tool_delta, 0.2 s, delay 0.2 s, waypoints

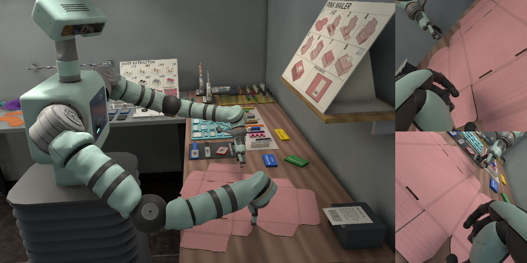R 136 646 803, 0 100 2, 15 -2 99, 29, tips 13 11 91, 13 68 91, 5 37 63. L 135 646 1135, 1 100 -3, -12 3 99, 28, tips 13 -11 90, 13 -68 92, 5 -37 62. Base. Camera 688, -2 40 92, 100 6 0

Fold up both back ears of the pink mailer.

R536474521525502520501t500500500i499500500m500501500 L518499520474498520499t500500500i500499499m500500500 B500500501
